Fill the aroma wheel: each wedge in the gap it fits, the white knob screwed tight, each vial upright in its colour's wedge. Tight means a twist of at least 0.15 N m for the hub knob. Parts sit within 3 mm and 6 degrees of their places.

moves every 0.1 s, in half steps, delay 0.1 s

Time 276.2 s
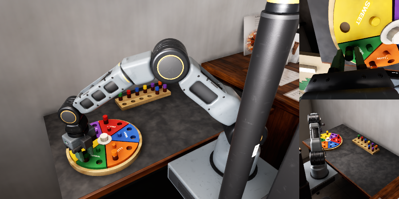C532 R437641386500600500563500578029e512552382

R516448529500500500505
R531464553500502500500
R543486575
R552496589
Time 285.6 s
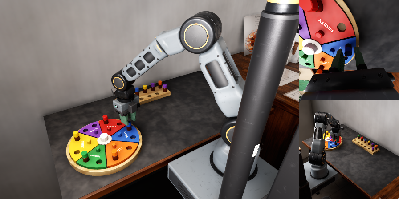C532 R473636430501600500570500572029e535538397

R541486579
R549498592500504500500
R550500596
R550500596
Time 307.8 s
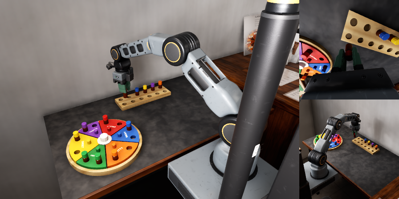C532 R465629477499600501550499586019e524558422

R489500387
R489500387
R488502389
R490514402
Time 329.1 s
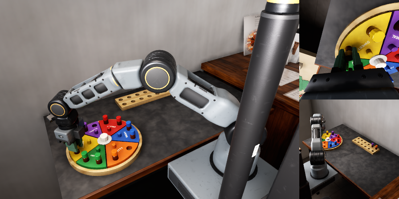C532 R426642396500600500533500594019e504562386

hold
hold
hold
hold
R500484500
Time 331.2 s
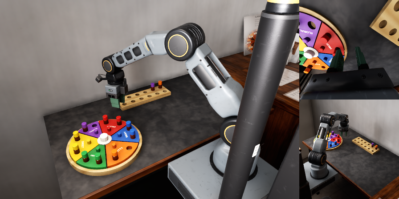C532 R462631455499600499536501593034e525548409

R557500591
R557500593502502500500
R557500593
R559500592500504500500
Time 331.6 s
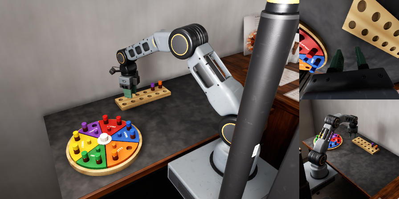C532 R474631475499600500537500593034e529551418

R557502591
R557500593
R557500593
R557500593502502500500
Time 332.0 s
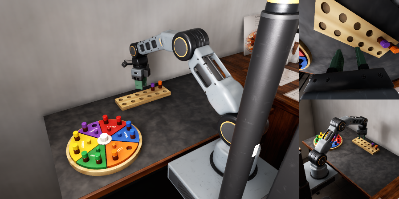C532 R487631496500600499539501592034e533557428

R557502591
R551508580500502500500
R539514564
R522518540
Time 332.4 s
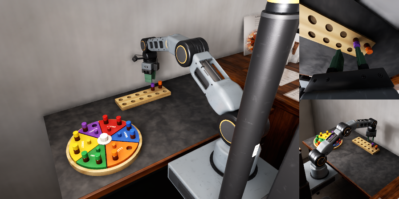C532 R498632514499600499540501592034e537568439

R510518518
R503512505
hold
hold
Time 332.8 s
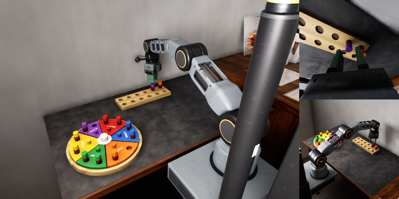C532 R500635518499600499540501592034e537574443

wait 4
R498500500
hold
hold
hold
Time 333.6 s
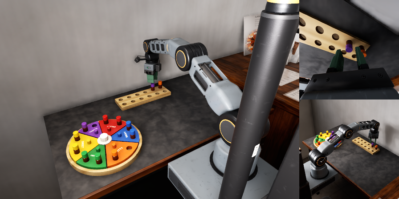C532 R500635518499600499540501592034e537573443

R500516500502502498500
R500532500
R500536500
R500530500500500500466
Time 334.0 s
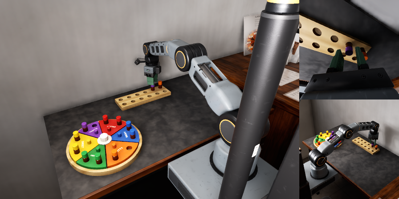C532 R500639518500600500541500591034e537574443

R500520500
R500510500
hold
hold
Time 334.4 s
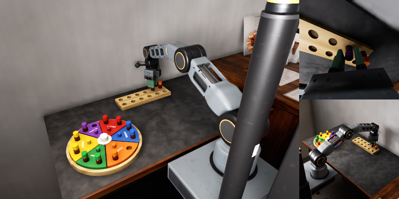C532 R500643518500600501541499591024e537575443

hold
hold
R500484500
R498466498
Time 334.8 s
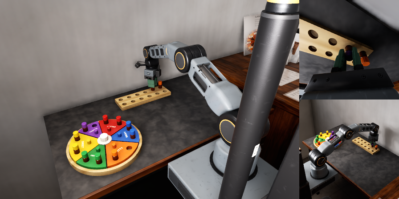C532 R500643518500600500541500591019e537575443

R490444488
R480432475
R461446452
R446470431
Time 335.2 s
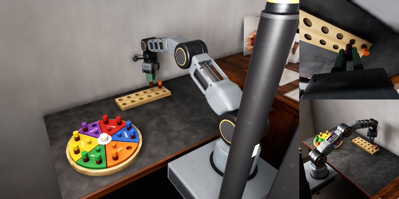C532 R497631514500600501541499591019e536570440

R435490422
R433496417
R431500417
R431500417
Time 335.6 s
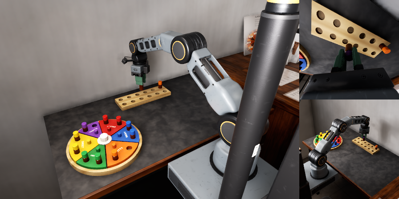C532 R483628497500600501541499591019e532561431

R431500417
R433500417
R433500417
R431500417
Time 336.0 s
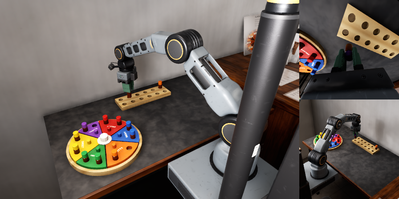C532 R468629479500600501541499591019e527556422

R431498417
R433500417
R433500417
R431500417
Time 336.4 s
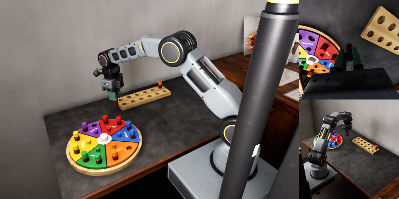C532 R453628460500600501541499591019e521555414

R431500417
R433504419
R442516431
R454528445
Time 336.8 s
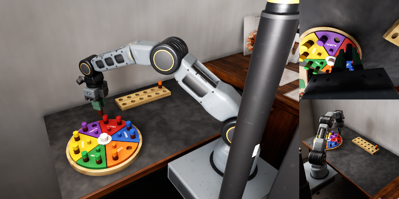C532 R439629443500600501541499591019e513558407

R473532466
R486528484
R497516495
hold
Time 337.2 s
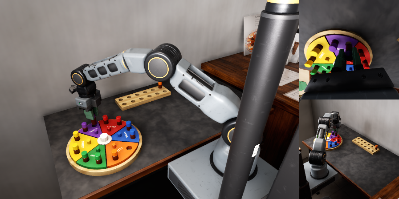C532 R433635436500600500541500591019e509562404

hold
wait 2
R498504500
R498510502
R498514502
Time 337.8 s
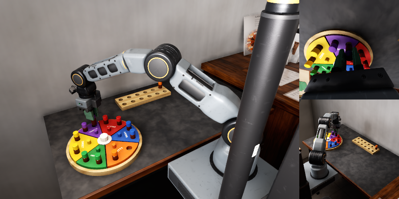C532 R433636436500600500541500591019e508563404

R500516500
R500516500
R500520500
R500514500
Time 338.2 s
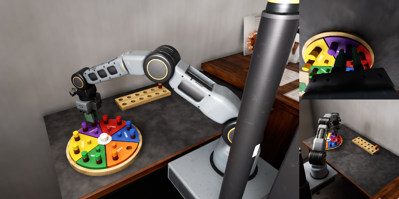C532 R433639436500600500541500591019e508564404

R500510500
hold
hold
R500500500500498500515
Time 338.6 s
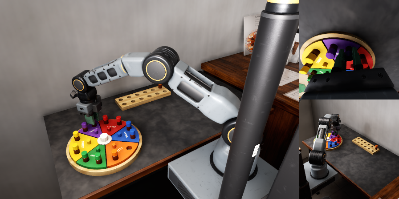C532 R433641436500600500541500591019e507565405

R500500500500498500510
hold
hold
hold
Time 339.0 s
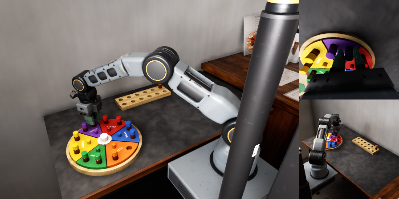C532 R433641436500600500540500592030e507565405

hold
hold
hold
R500486500
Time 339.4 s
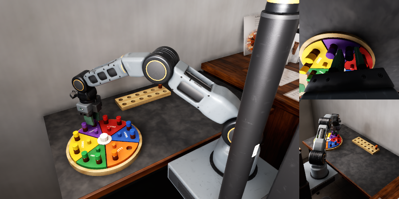C532 R433641436500600500540500592029e507565405

R502468502
R510452512500502500500
R522448526500502500505
R542464547
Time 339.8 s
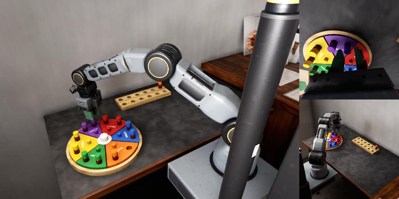C532 R435634438500600501541499591029e509562404

R559484565
R567496577498502500500
R571500579
R571500581500502500500
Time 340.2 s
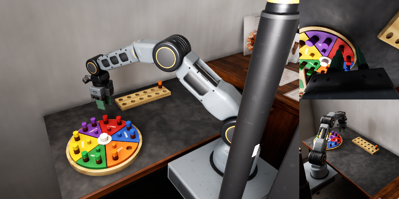C532 R447631452500600500542500591034e516557409

R573500580
R573500580500504498500
R573500582
R571500581500502500500
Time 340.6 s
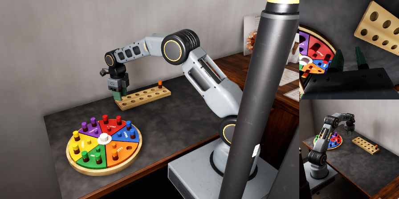C532 R463631470500600500543500590034e523555416

R571500579
R571500579502502500500
R571500581
R571500581500504500500
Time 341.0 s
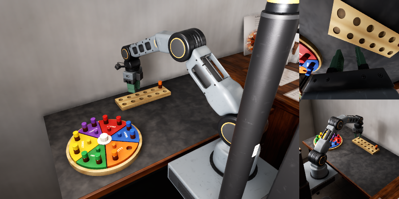C532 R478631487500600500544500590034e529556424

R573500580
R571500579
R571500581
R571502581500502500500
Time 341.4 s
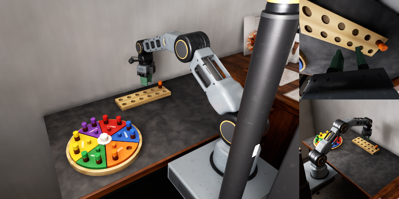C532 R494630505500600499546501589034e535561433

R571502579500504500500
R562506570
R548514556
R529520535
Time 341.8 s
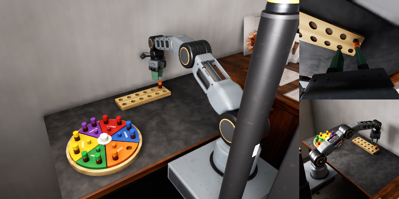C532 R508631521499600499547501588034e541571443

R514518516
R503510505
hold
hold
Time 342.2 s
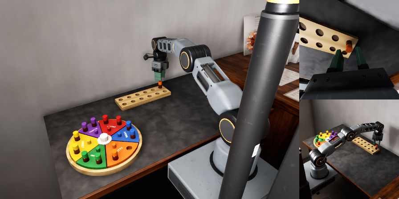C532 R511635524500600499547501588034e542576446

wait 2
R500518498502502500500
R502534498502502498500
R502536498
R502532500500500500466
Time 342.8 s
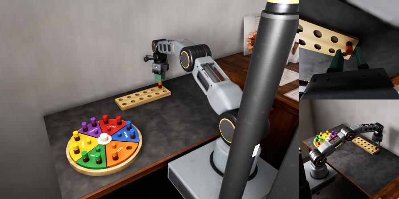C532 R511638524500600500548500588034e542576446

R500520500
R500510500
hold
hold
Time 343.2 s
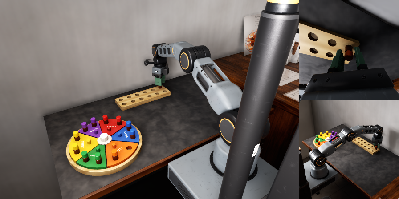C532 R511643524500600500548500588026e542577446

hold
hold
R500484500
R500464498
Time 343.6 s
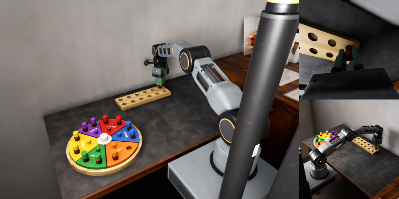C532 R511643524500600500548500588019e542577447

R496438483
R489424466
R479426436500498500500
R473444411500496500500
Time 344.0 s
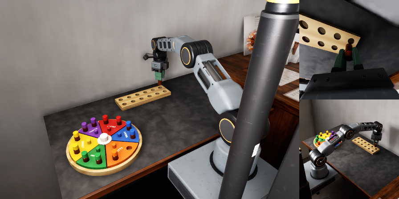C532 R510631520500600501548499588019e542569443

R471468397500496500500
R470488392498496500500
R468498390498494500500
R468500390
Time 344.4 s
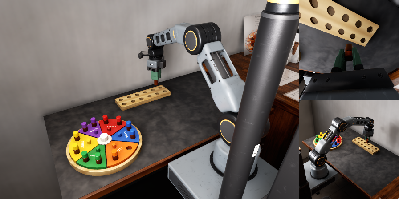C532 R504624500500600501545499589019e542551427

R468500390498496500500
R468500390498494500500
R468500390
R468500392498496500500
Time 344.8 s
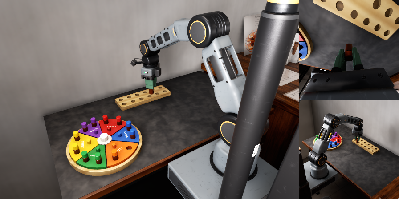C532 R497624476500600501542499591019e543540413

R468500392498494500500
R468500392
R468500390498496500500
R468500392498494500500
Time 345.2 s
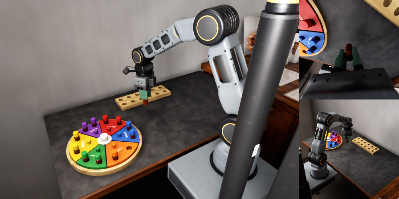C532 R490623452500600501539499592019e545535401

R468502392
R468500390498496500500
R468500390498494500500
R468502392
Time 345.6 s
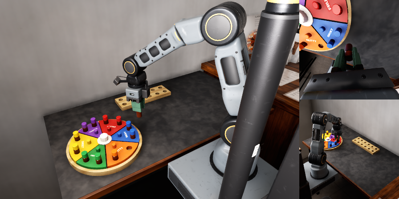C532 R484624429500600500536499593019e547532391

R467508396500496502500
R470516403500496502500
R477536426498496500500
R485554453
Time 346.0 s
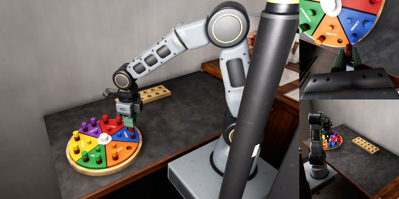C532 R477625406500600501533499595019e547531385

R491550478
R497534493
R500518500
hold
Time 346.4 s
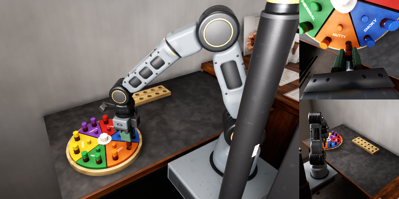C532 R475635400500600500532500595019e541533385

hold
hold
hold
R498506498
R498512498502500500500
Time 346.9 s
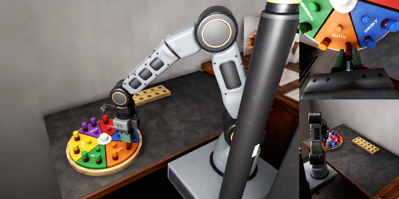C532 R475636400500600500532500595019e540534385

R498516498
R500516500
R500516500
R500516500
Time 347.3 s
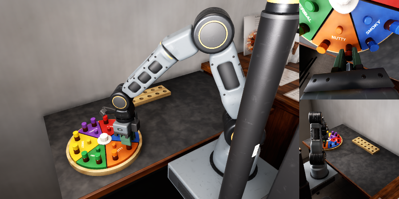C532 R475639400500600501532499595019e538535385

R500514500
R500510500
hold
hold
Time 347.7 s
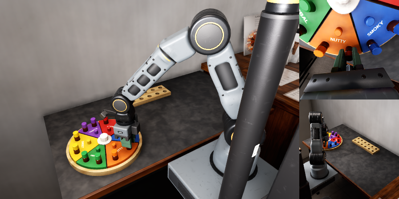C532 R475642400500600501532499595019e536535386

hold
R500500500500500500515
R500500500500500500510
hold
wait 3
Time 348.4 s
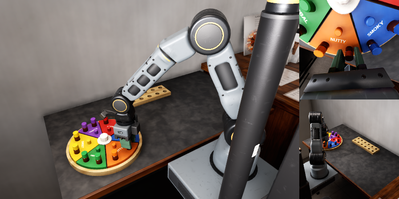C532 R475642400500600501532499595029e536535386

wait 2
R500482500
R500460500500500500540
R500432500500500500540
R500410500498500500540
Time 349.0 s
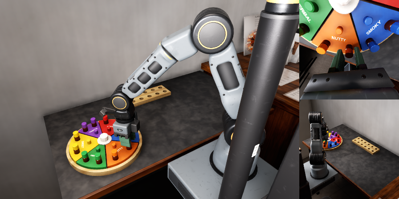C532 R475638400500600501532499595029e539534385

R500398500498500500540
R500402502500500500540
R500424500500500500540
R500450500498500500540
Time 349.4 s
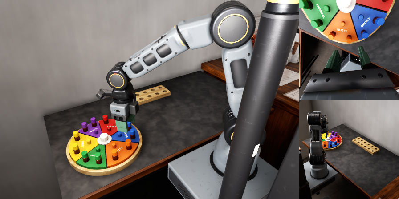C532 R475617400500600500532500595053e549531383

R500474500
hold
hold
hold
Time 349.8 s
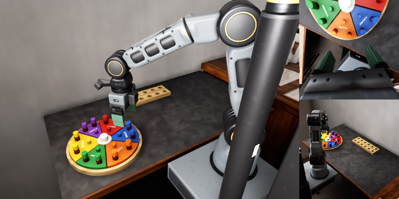C532 R475610400500600499532501595089e552530382

hold
hold
hold
hold
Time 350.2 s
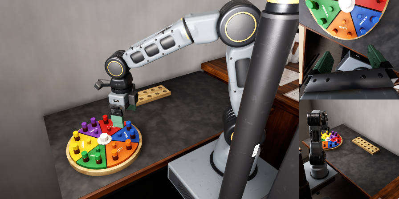C532 R475610400500600499532501595093e552530382

hold
hold
hold
hold
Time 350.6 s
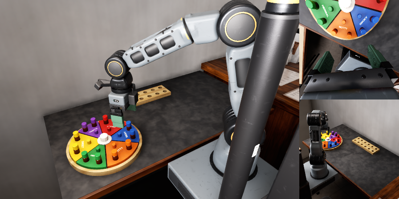C532 R475610400500600499532501595093e552530382

done
